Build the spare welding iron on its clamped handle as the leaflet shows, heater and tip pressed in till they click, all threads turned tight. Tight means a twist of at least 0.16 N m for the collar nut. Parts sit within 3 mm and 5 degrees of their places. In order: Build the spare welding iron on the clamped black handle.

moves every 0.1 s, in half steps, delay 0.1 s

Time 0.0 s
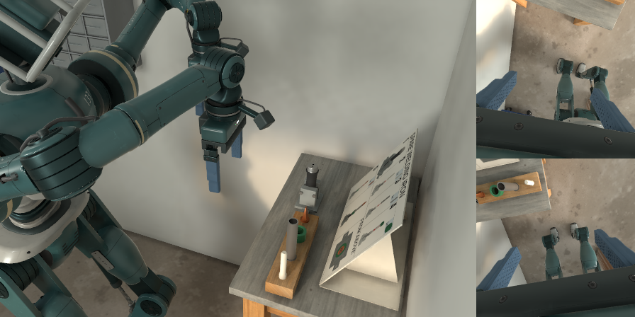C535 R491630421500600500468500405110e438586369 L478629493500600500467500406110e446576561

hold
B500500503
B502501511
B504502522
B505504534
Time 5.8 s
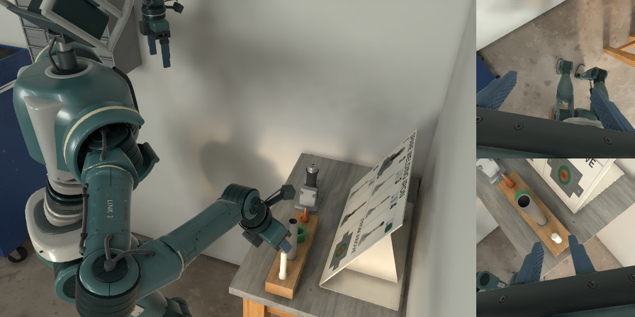C535 R520684426540585534565500424038e451627350 L436629566500600500548500412110e364576587

hold
R500500500
R500508503
R502518506
R504534509
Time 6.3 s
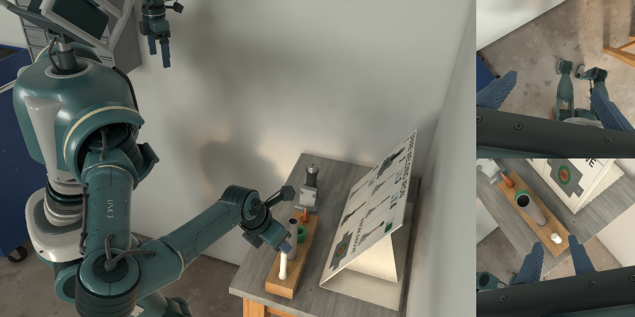C535 R520685426540585534565500424038e451627350 L436629566500600500548500412110e364576587

R504548512501500502500
R507554512
R511552512e547484513
R512550513e552482516
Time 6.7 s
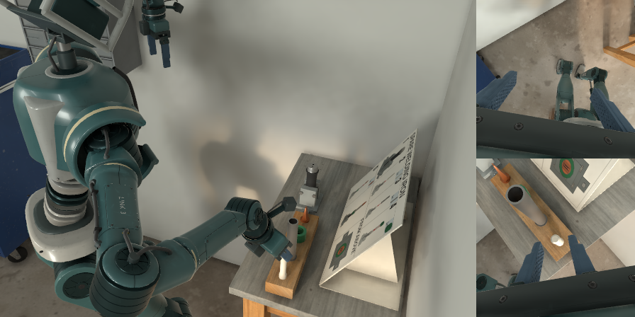C535 R521695428539585534565501424038e457625351 L436629566500600500548500412110e364576587

R512546513
R510536510
R508522507
R504510502
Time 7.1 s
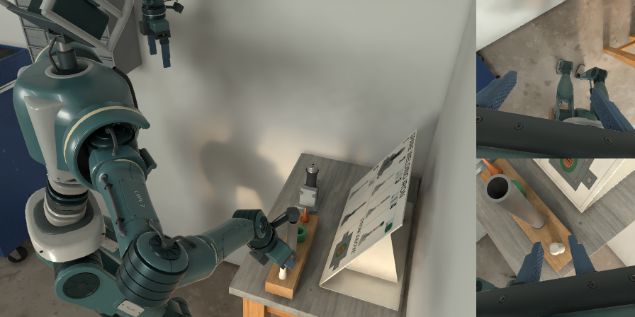C535 R524704431539585534565501424038e467623354 L436629566500600500548500412110e364576587

hold
R500500500
R500500500500500500462
hold
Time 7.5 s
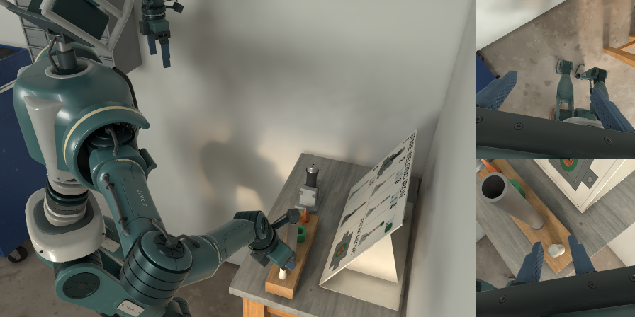C535 R524704431539585534565501424038e468623355 L436629566500600500548500412110e364576587

R500500500
hold
hold
hold
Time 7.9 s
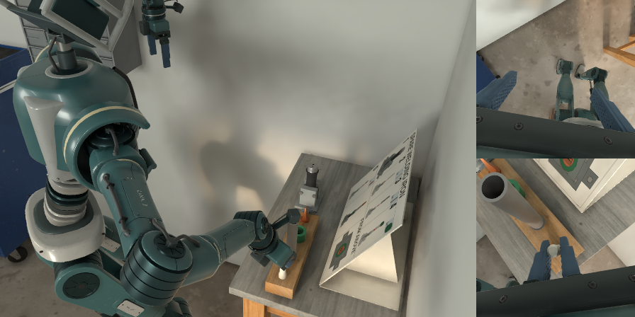C535 R524704431539585534565500424014e469623355 L436629566500600500548500412110e364576587

R500498500
R500490500
R500478500
R500462500
R500450500
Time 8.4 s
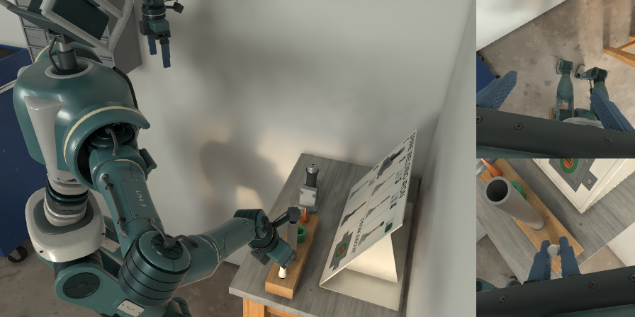C535 R524702431539585534565501424014e467623354 L436629566500600500548500412110e364576587

R498454501
R498470501
R500486500
hold
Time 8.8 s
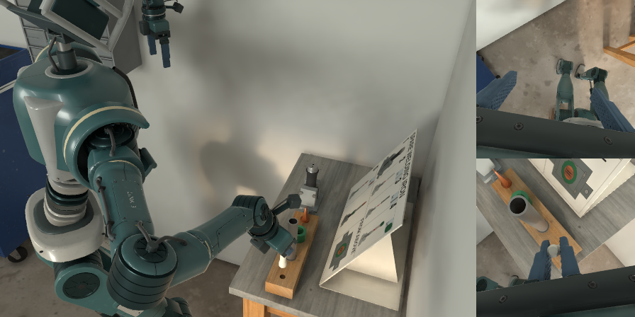C535 R524694431539585534565501424014e464623353 L436629566500600500548500412110e364576587

hold
hold
R500492500500502500500
R500480500500508500500
R500460497500516500500
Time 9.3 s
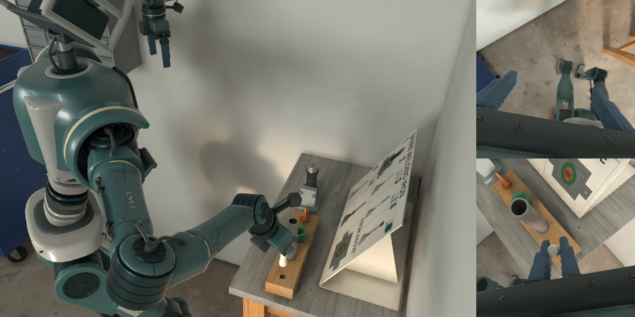C535 R524693431539585534565500424014e463623353 L436629566500600500548500412110e364576587

R500440497500522500500
R502420499500530500500e493510498
R500408500500536500500
R502406503500538500500
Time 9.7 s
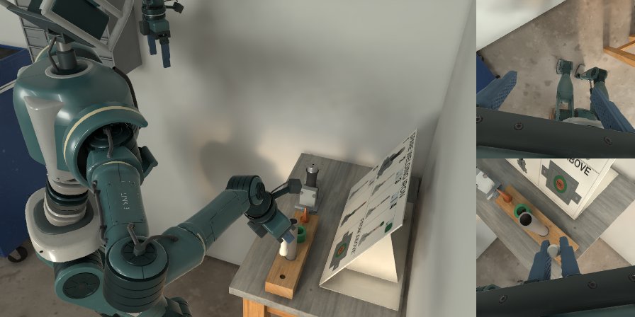C535 R524681431544585527552500415014e461623352 L436629566500600500548500412110e364576587

R504412509499538498500
R509426526499540498500
R514446539500540500500
R521468559500540500500
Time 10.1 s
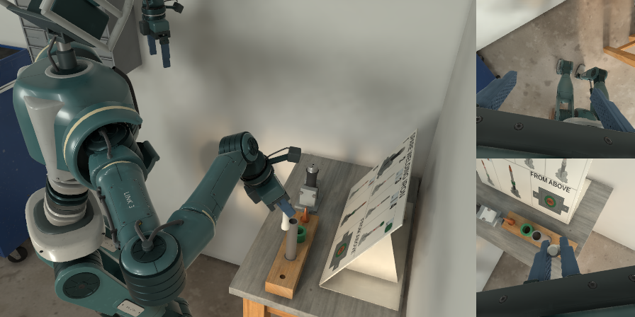C535 R525663433550585514527500404014e470622356 L436629566500600500548500412110e364576587

R526488575502538499500
R528502589502538499500
R529508593501540502500
R529510596500540500500e589470630
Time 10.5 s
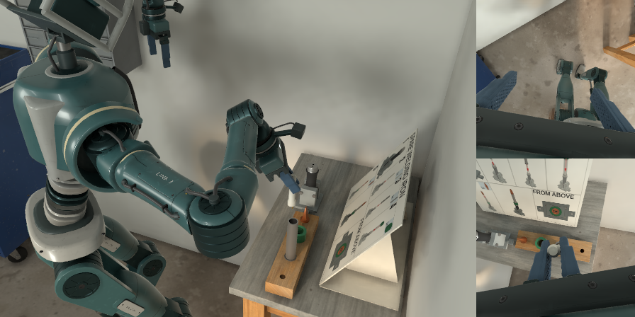C535 R530659447552585499498500400014e494615373 L436629566500600500548500412110e364576587

R527512597502538499500
R527510597502538499500
R527512597503538500500
R530512597502540499500
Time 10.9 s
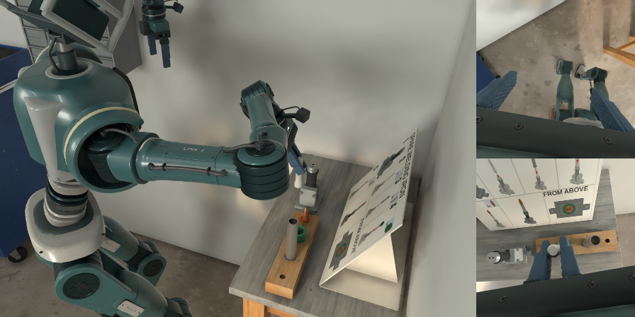C535 R536662467550585484470500405014e510610401 L436629566500600500548500412110e364576587

R530512597500538500500
R528510599500538500500
R527510597502538499500
R529510596502538499500
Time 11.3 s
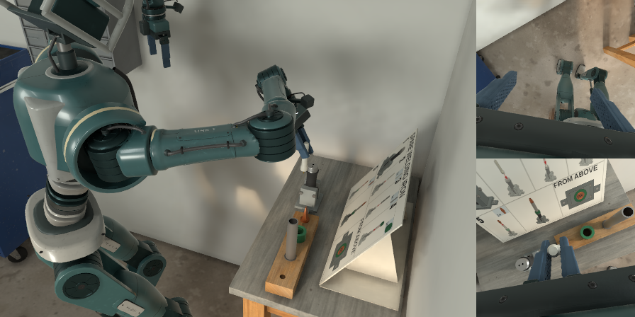C535 R543664487543585470444499417014e514611429 L436629566500600500548500412110e364576587

R528514589502536499500
R523520575502530499500
R516528555502522499500
R511530532
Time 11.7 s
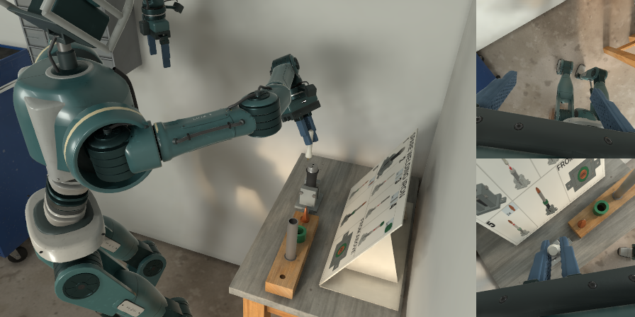C535 R548667506534585460424499435014e508615456 L436629566500600500548500412110e364576587

R506526511500502500500
R504514502
R503506500
hold
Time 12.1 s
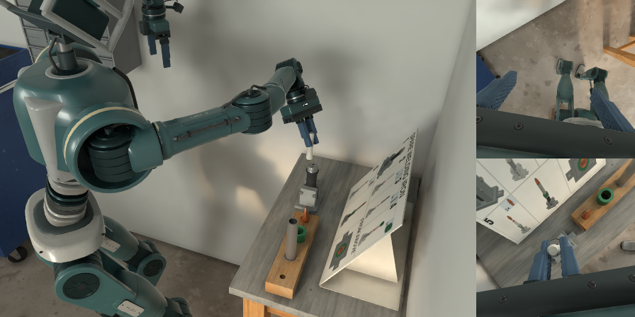C535 R549672510532585458421500439014e505618463 L436629566500600500548500412110e364576587

hold
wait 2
R502500499
R506502498500502500500
R510504497
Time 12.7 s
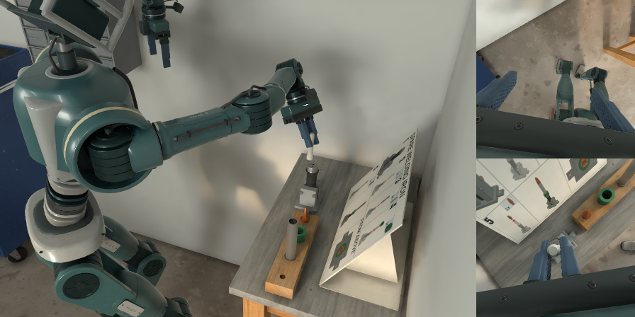C535 R549673510532585459421500439014e505618463 L436629566500600500548500412110e364576587

R509506498
R509506498
R507508500
R507510500
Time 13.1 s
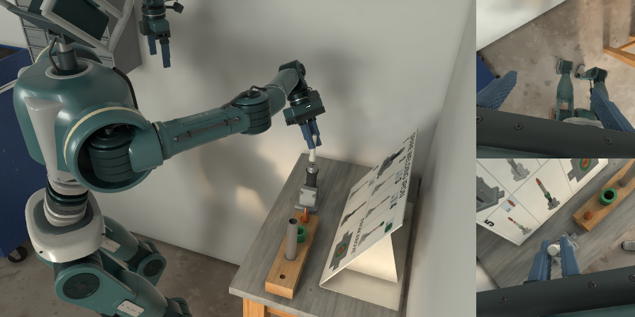C535 R551674509532585458421500439014e504619464 L436629566500600500548500412110e364576587

R504510499502502499500
R502510499
R500512500500500500500
R500512500
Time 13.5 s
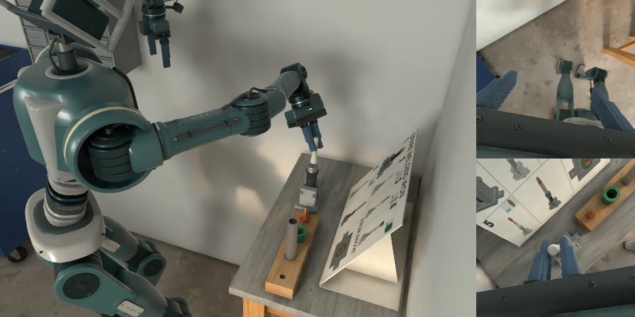C535 R552676509532585459420501440014e504620464 L436629566500600500548500412110e364576587

R500512500
R500512500
R500512500
R502512499
